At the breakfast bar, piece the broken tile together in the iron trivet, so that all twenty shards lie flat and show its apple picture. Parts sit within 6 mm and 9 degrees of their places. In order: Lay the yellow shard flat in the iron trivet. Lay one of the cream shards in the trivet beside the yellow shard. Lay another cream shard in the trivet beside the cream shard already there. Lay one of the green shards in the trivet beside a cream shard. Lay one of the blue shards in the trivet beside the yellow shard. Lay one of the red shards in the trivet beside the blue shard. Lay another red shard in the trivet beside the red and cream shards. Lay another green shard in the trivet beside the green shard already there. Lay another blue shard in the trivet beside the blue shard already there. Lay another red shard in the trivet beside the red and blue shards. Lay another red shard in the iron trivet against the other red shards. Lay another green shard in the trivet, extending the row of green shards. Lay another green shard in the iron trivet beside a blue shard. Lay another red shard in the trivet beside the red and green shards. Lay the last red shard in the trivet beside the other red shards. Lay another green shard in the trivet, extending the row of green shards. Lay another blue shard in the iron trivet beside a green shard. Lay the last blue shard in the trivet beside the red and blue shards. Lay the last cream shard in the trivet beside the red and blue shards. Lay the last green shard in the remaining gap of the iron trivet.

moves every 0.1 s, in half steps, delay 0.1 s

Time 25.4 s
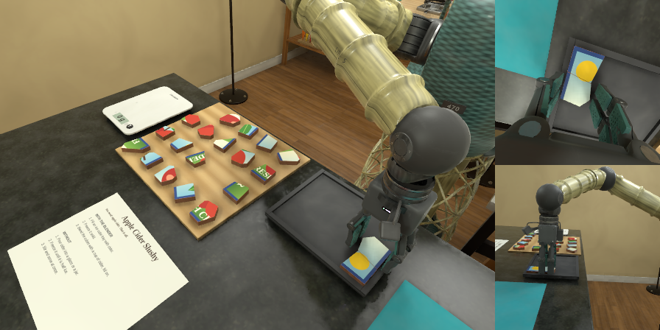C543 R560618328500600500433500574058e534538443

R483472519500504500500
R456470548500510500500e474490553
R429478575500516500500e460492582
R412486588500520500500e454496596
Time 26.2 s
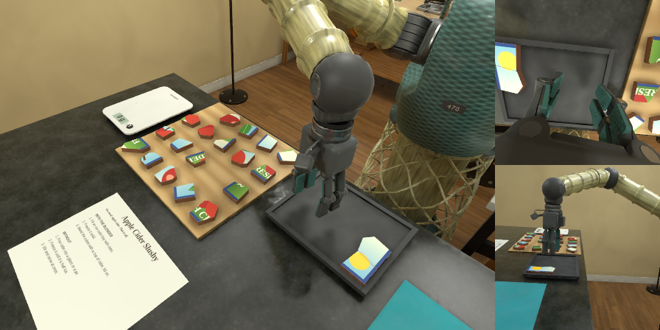C543 R531612360500600500453500588058e521536476

R410498592500522500500e472512597
R412498590500522500500e476514595
R412498590502520500500e480516593
R410500592502520502500e484518591
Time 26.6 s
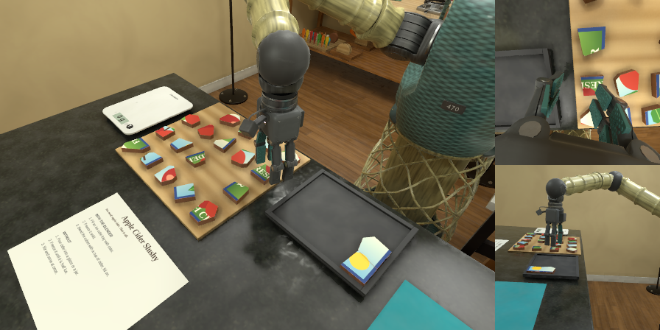C543 R514612378500600499466501594058e516539498

R412502592502520502500e488520589
R412502590502522500500e490524585
R416504586502520500500e494524578
R435510567500516502500e495524560
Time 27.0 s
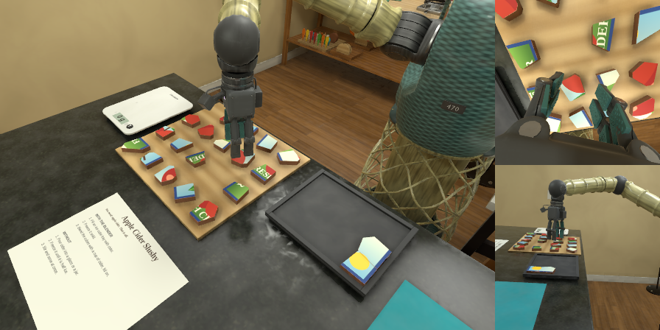C543 R495613398500600500481500598058e514544517

R458512542500510502500
R481512519
R494508504502502500500
R502504500
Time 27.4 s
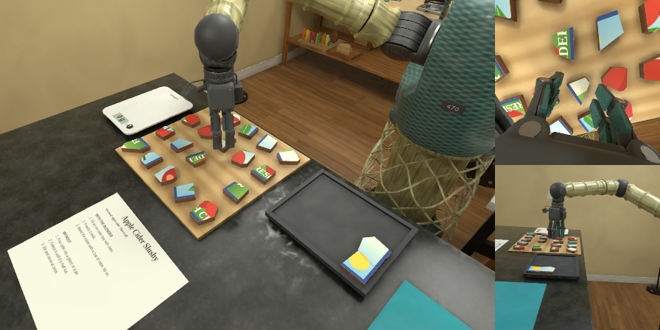C543 R490615404500600500485500599058e513547522

R502500500
hold
hold
hold
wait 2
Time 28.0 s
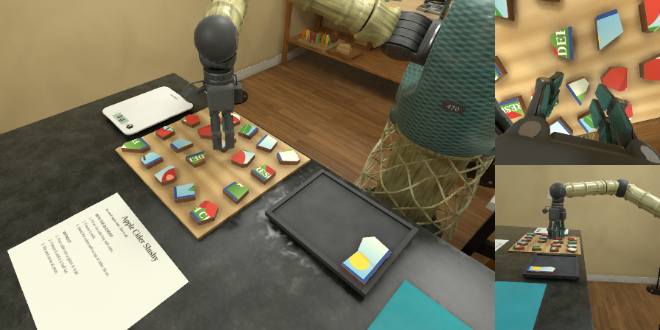C543 R490615404500600500486500599058e513547522

hold
R504500498
hold
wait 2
R502506500500500500489
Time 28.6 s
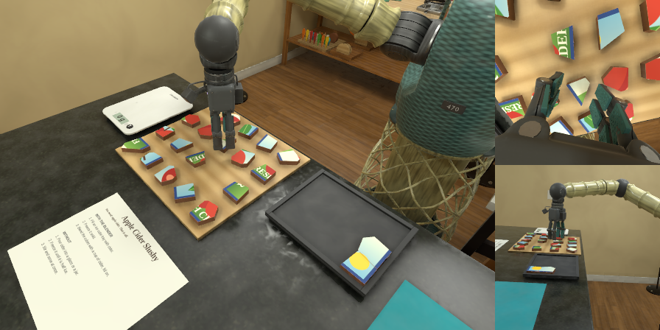C543 R490616404500600500485500599058e513547522

R502512500
R502514500
R502512500
R502508500
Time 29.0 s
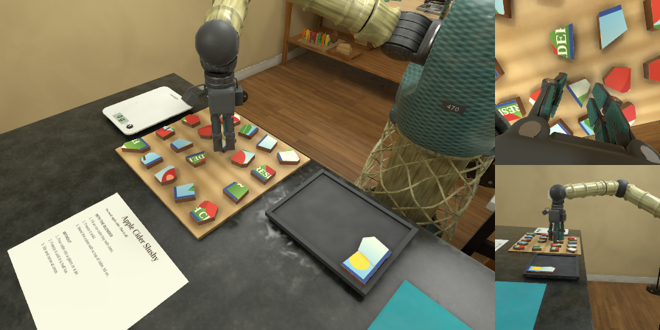C543 R490618404500600500486500599047e513548521

R502504500
R502502498
hold
R500500500
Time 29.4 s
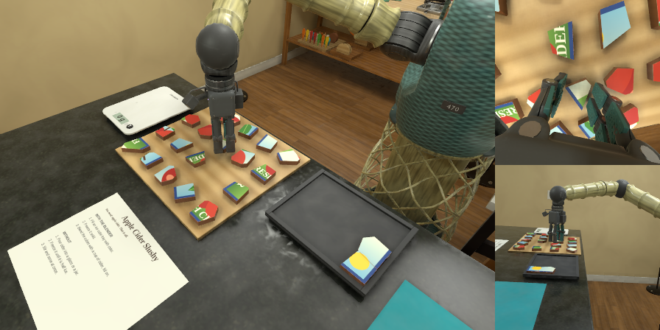C543 R490619404500600500485500599047e513548521

hold
hold
hold
R502498500500500500484
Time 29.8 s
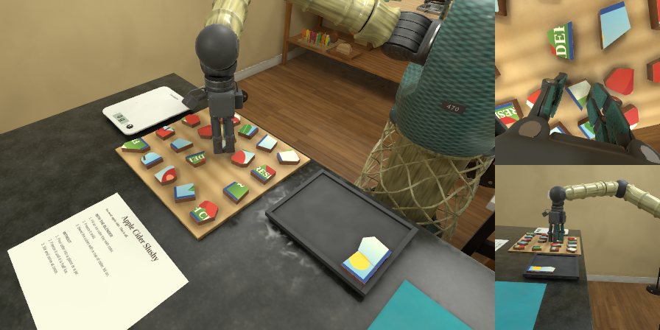C543 R490619404500600500485500599047e513548521

hold
hold
hold
hold
R502500498500500502495
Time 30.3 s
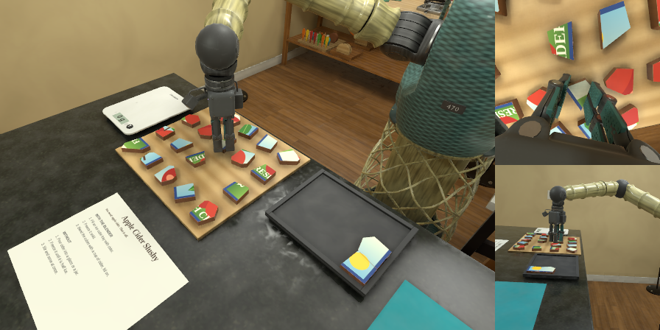C543 R490619404500600500485500599035e513548521

hold
R502500500500500500500
hold
R502498500
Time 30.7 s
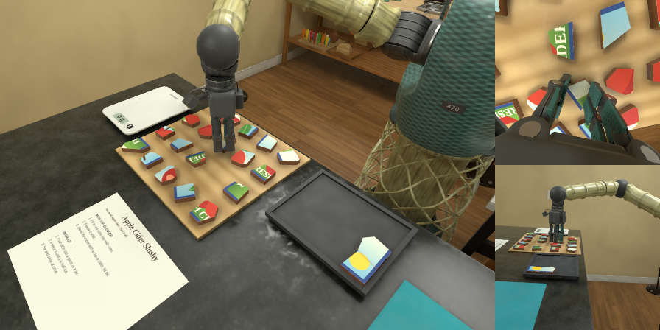C543 R490619404500600500485500599035e513548521

R506486496
R513472487
R540468466500504500500e505480472
R569472443500506500500e506474452
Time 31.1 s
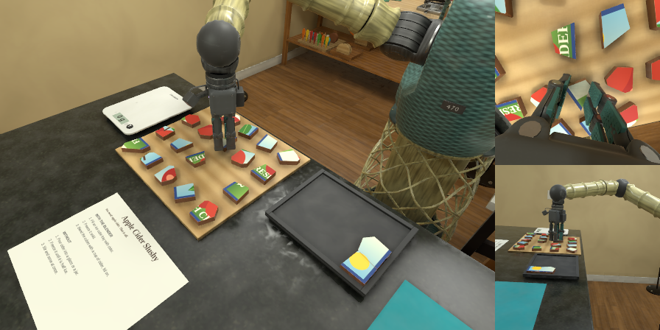C543 R494615401500600500487500599035e514545519

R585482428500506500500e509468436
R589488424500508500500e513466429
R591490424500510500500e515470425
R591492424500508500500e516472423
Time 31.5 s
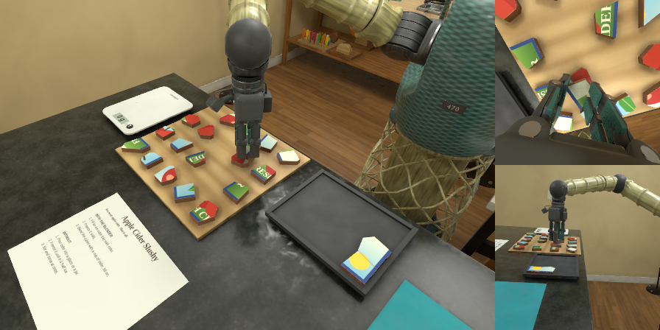C543 R509612387500600500492500600034e516538503

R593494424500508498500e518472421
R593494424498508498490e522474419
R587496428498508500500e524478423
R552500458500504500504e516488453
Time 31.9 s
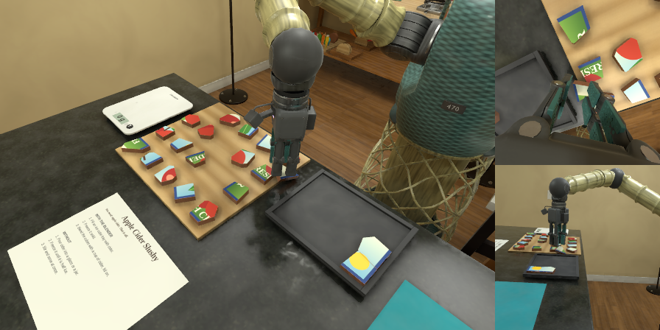C543 R531611368499600500499500600022e520533486

R515500485
R498498502498500498500
hold
hold
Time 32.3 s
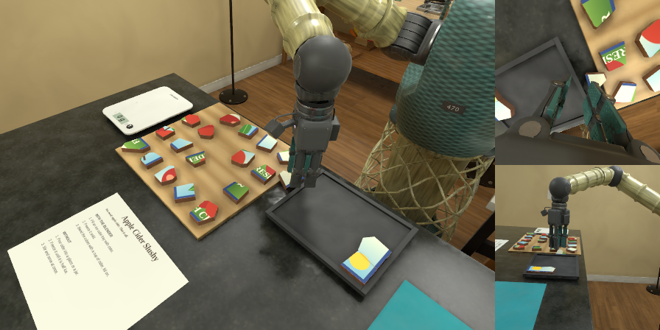C543 R532611366500600500499500600032e521532484

hold
hold
hold
R486500509508516506515
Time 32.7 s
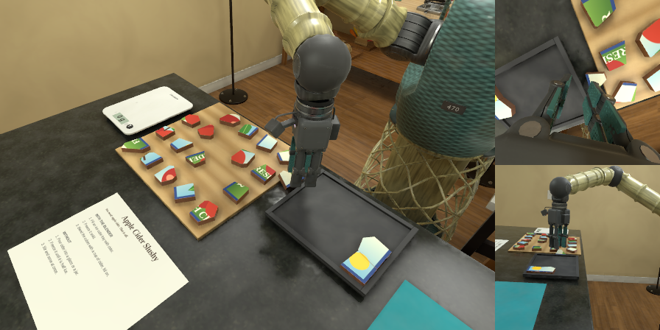C543 R533611366500600500499500600032e521532484

R473502519515530513500
R469506521517534517500
R471510519519530517500
R480510511519518517500e518484463
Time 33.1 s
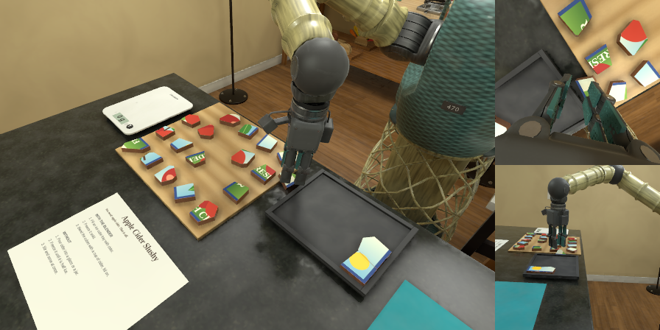C543 R526612371491599513522489597033e525527480

R494508504519504517500
R500504502521498515500
R502498500519498513500
R502498498512498509500
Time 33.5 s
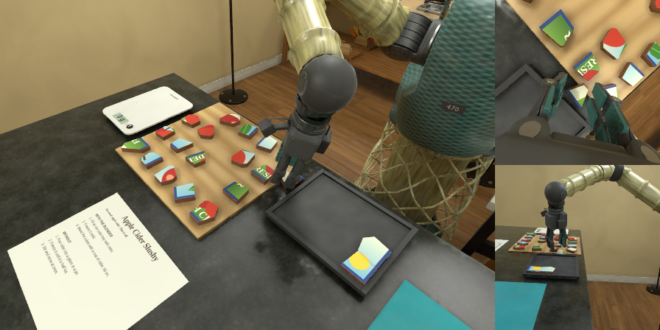C543 R525613371481594527525478594047e529524471

R500500500504500504500
hold
hold
R500500500
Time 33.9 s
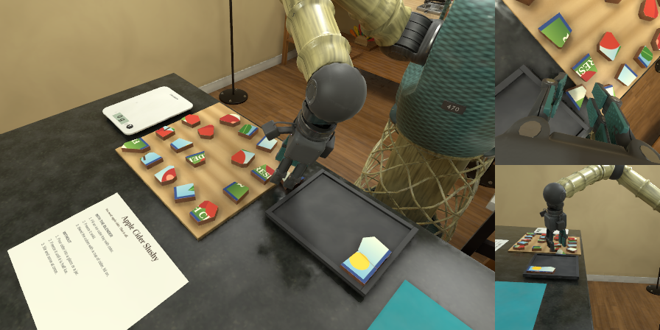C543 R525613372480594529526477594047e530523469

R500504500
R498508504
R496510506
R496508504
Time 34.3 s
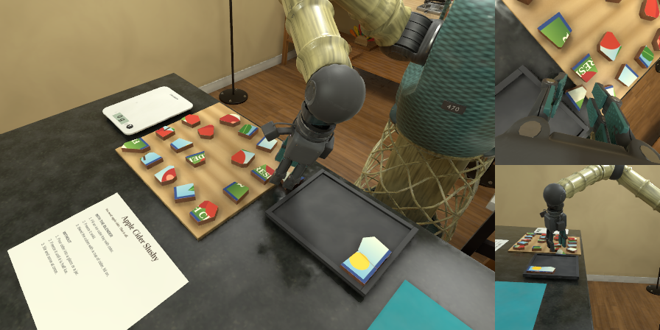C543 R525615372480594529526477594047e529524470

R498508502
R498510502
R498510504502500500500
R498510504
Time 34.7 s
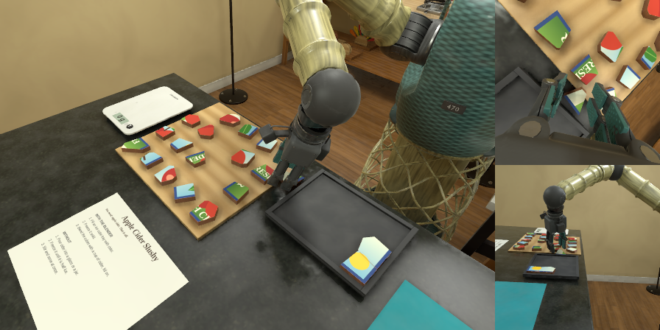C543 R524616373480594529526477594047e529524470

R498510502e494510502
R500510502
R498508502
R500504502
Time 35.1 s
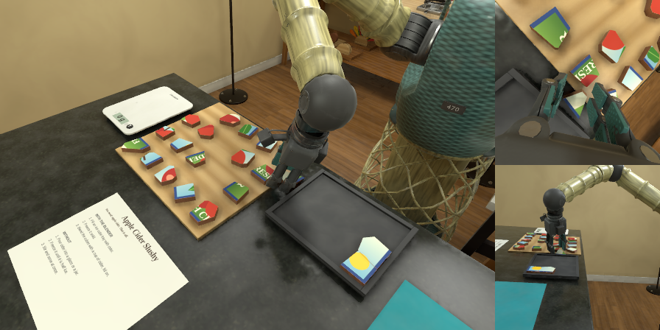C543 R524619373480593530526476594047e528526470

R500502502
hold
R500500500
hold
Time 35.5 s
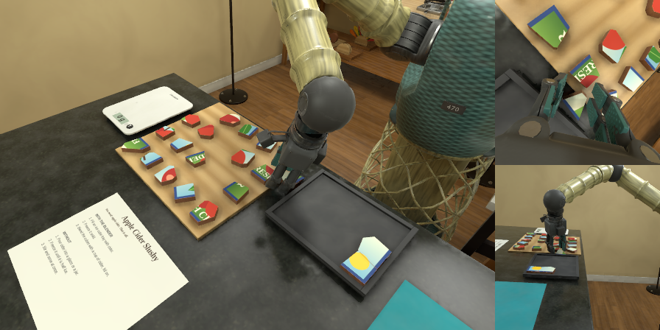C543 R523619374480593530526476594047e528526470

hold
R502498500500500500490
hold
hold
hold
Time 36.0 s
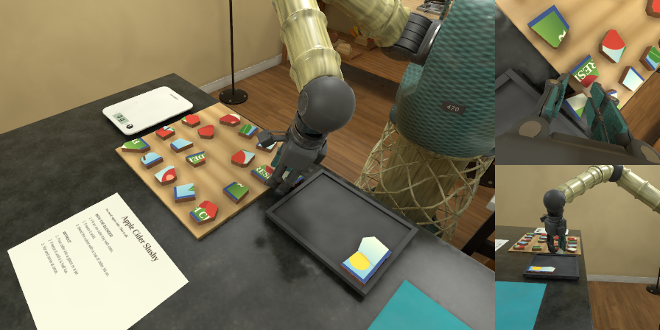C543 R523619374480593530526476594040e528526470

hold
R500500500500500500496
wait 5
R500502500
hold
hold
R500490500492502494500
R502478498483502489500
R504466498479502485500
R512464489479500485500
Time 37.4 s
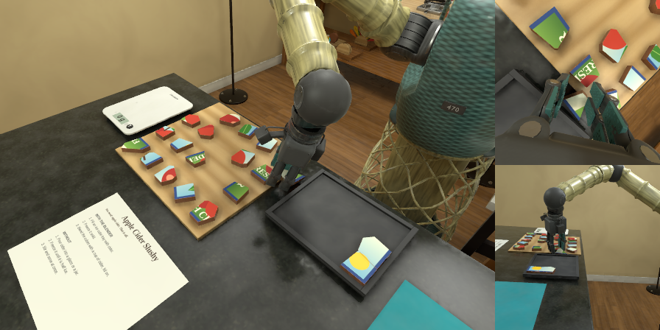C543 R524616373485596522525482595040e526526477

R538470462479498485500e491508514
R569478435481496485500e499508482
R584486420481494487500e506508460
R590492414481494487500e512508451
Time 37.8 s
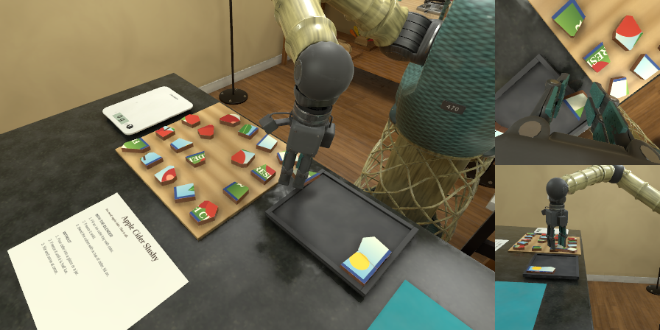C543 R533611363495600508522494597040e525528475

R590498416488492491500e521504433
R590502416494490496500e532498416
R590506414498490500500e540500408
R586510420500492500500e542504412
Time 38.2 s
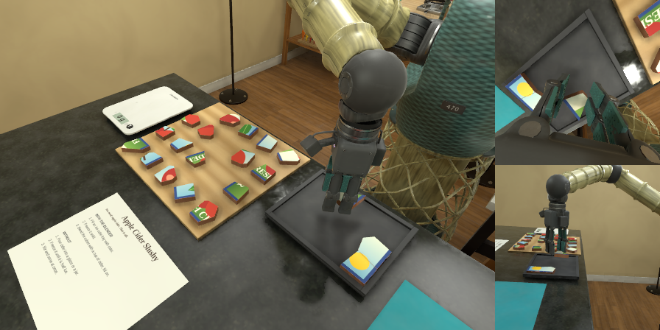C543 R552610345500600500516500599040e532528458

R565514441500494500500
R538518466
R515514485498498498500
R504508496
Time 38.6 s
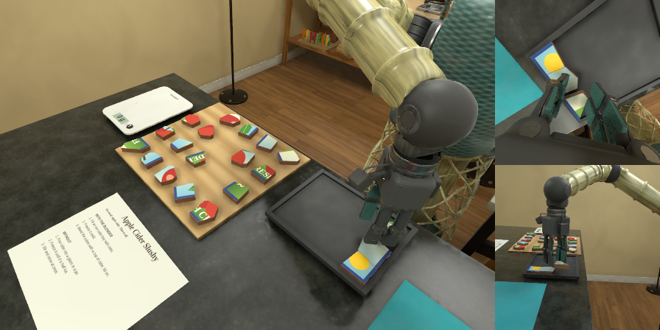C543 R563613333500600501513499599040e537529447

R500504500
hold
hold
hold
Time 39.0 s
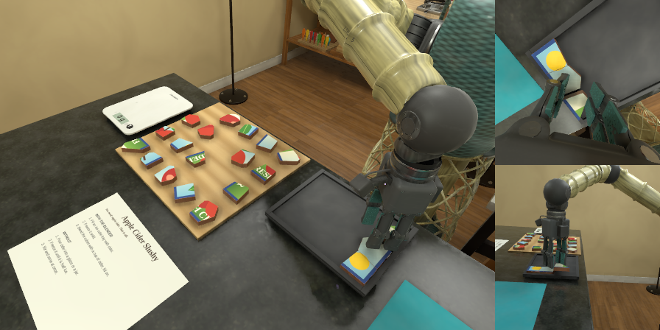C543 R563614333500600500512500599040e536529447

hold
R502502500
R502506500
R502510500
R500510500
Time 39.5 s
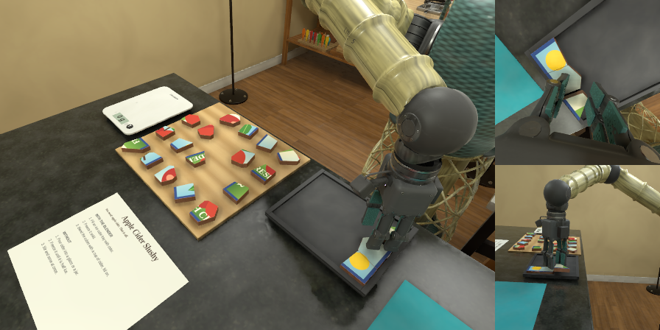C543 R564616333500600500512500599040e536530447

R500510500
R500508500
R502504496
R502500494
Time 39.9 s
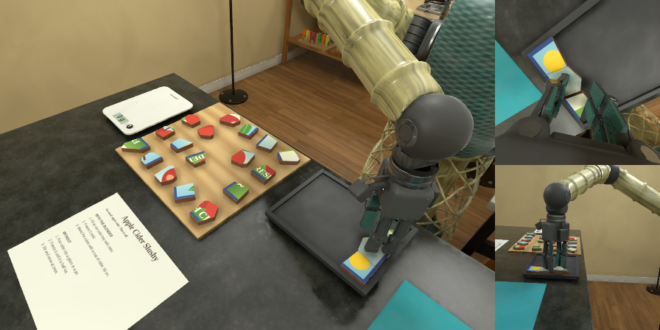C543 R564617333500600500512500599040e536530446

R500500496
R500500498
hold
hold
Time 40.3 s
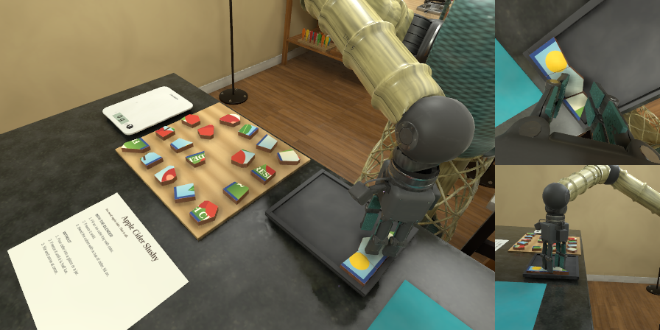C543 R564617332500600500512500599040e537530445

R500498500500500500510
R500498500500500500508
hold
hold
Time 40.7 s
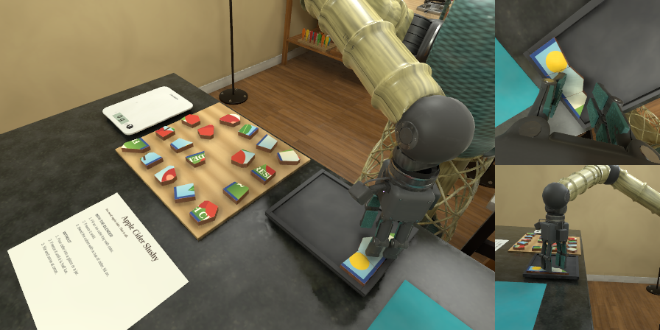C543 R563617332500600500512500599048e537530446

hold
hold
R492486504500500500509
R479474513e491496520
R445474531e476498543
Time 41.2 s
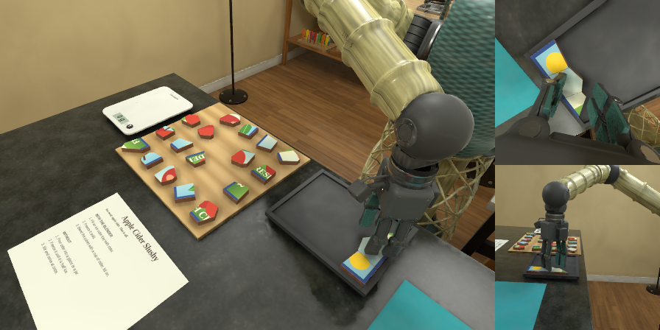C543 R560614334500600500512500599057e536530448

R416484546e463504560
R398490555e457508570
R395494557e461512570
R396494555500500502500e465514568
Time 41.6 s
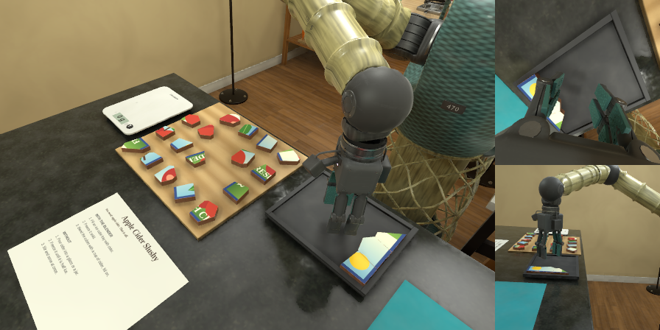C543 R539612346501600500512500599057e528531462

R396494555e467514566
R397496557e469516564
R395500557e471518559
R394500555e475518557
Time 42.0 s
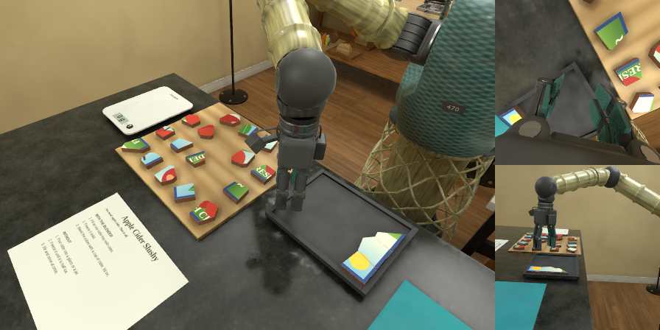C543 R519611358500600500512500599057e521535476

R396498555e478518553
R398500555e480520551
R396500555e482520547
R396500555e484520543
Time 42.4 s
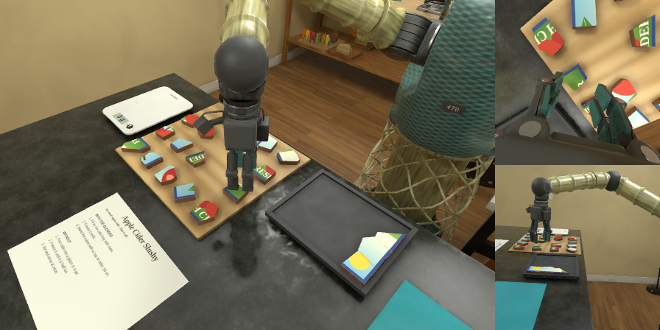C543 R497611370500600500512500599057e517539488

R396500555e486520541
R397500557e486520537
R397500557e487520531
R396500555e489518525
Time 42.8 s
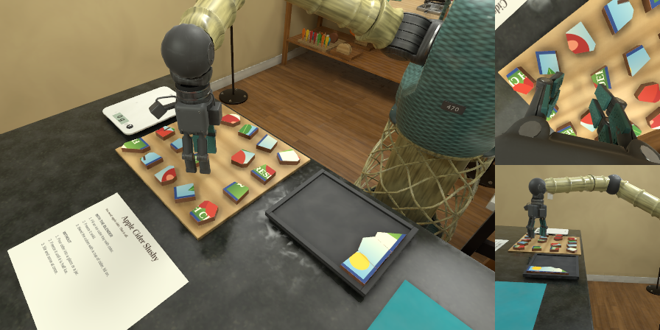C543 R474612383501600500512500599057e514544496

R396500555e491520520
R396502555e491520514
R398504555e492520508
R398506555e492520502
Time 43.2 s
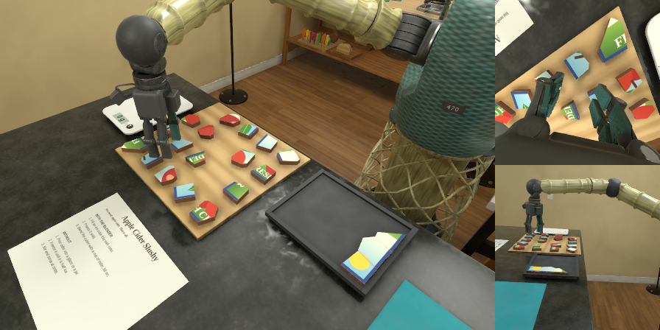C543 R452612396501600500512500599057e512549500

R402506553e492522498
R424508540e494518494
R451512526e496514494
R476510511
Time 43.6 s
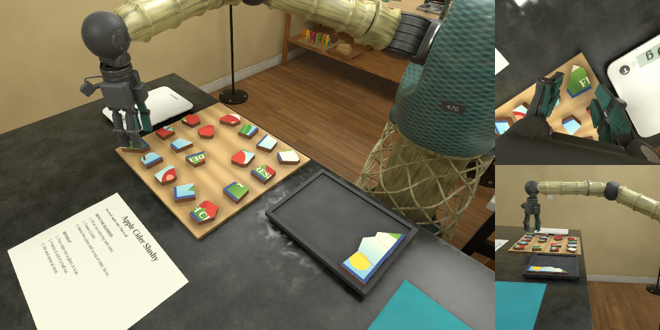C543 R435615405501600499512500599057e510553499

R494506502
R502502498
hold
hold
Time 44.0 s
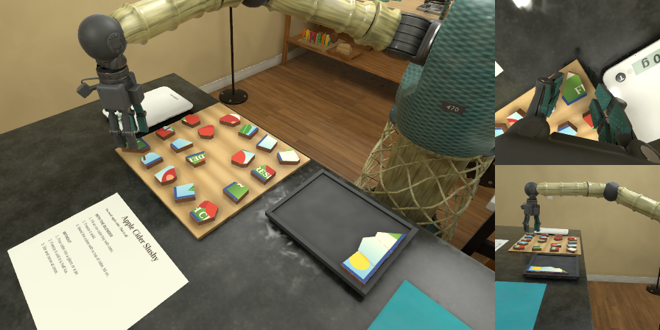C543 R434616406500600500512500599057e510553499

hold
hold
R504498498
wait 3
R502506498
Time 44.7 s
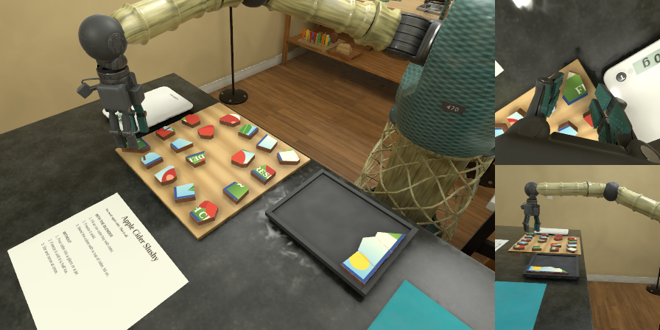C543 R434616406500600500512500599057e510553499

R502514498
R502518498
R502514500
R502506500
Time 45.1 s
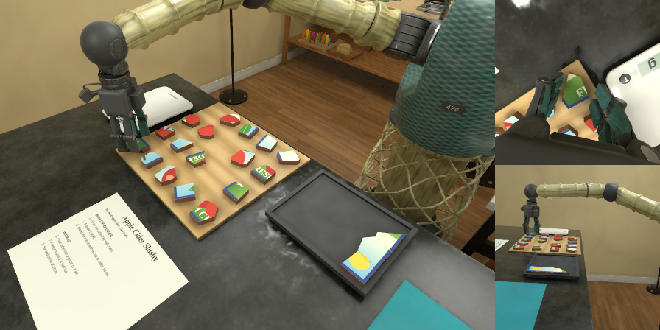C543 R434620406500600500512500599057e510554498

hold
hold
R502498498500500500486
hold
hold
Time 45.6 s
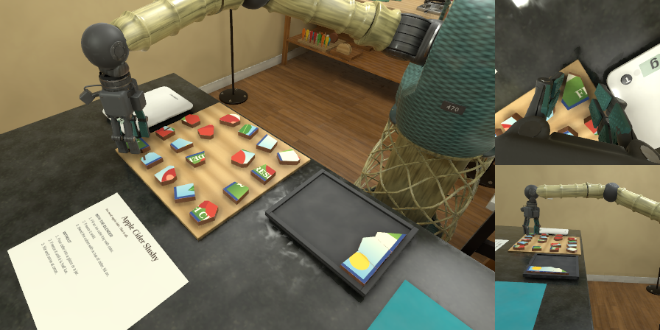C543 R434620405500600500512500599046e510555498

hold
hold
R502498500500500500496
hold
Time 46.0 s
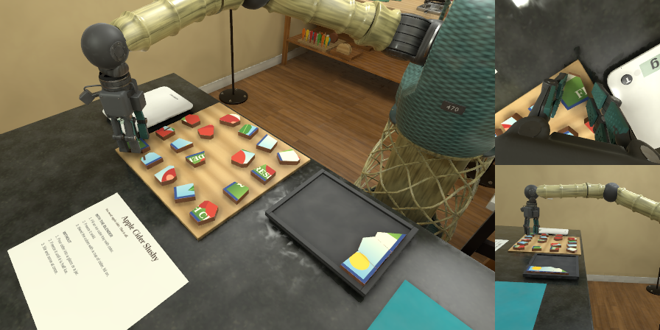C543 R434620405500600500512500599046e510555498

hold
R508484498
R522470491
R557466475
R590474462e507478516
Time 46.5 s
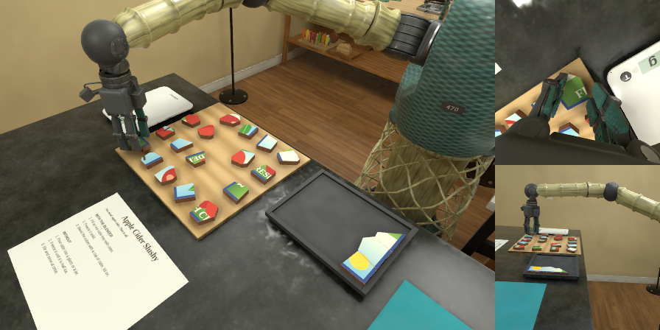C543 R437616404500600500512500599046e511551499

R608480455e507478516
R612488455e506478508
R614492453e508478500
R616494451e508480494
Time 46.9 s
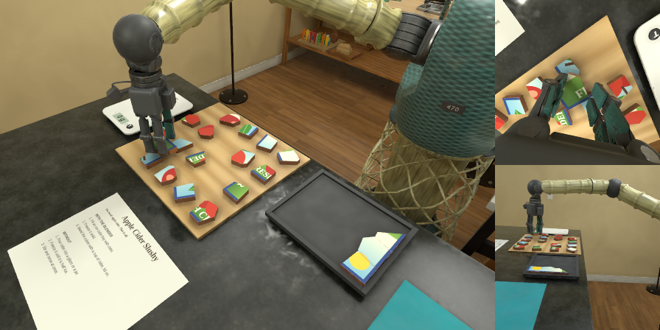C543 R459613394499600500512500599046e513546502

R616492451e509478488
R616494453e509480482
R616496453e511480475
R614496451e513476469
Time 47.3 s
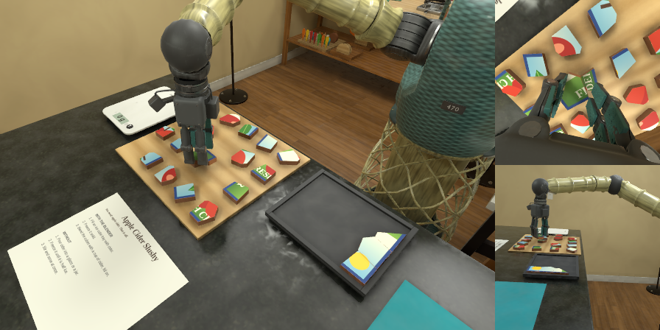C543 R484612383499600500512500599046e515542498

R616496451e514476463
R616496451e516476459
R614498453e518476455
R614498453e518478451
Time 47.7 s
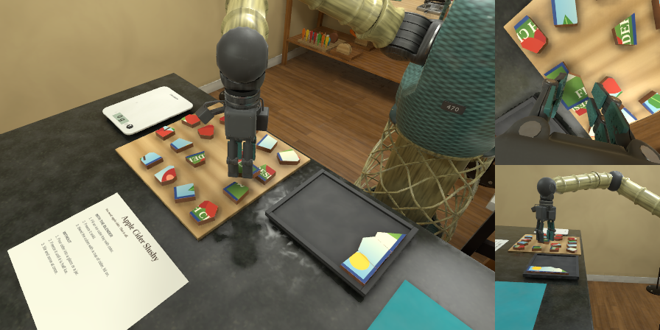C543 R508611372499600500512500599046e518536489

R614498453e520480447
R614498451e523478443
R616498451e527478441
R616498453e531478438
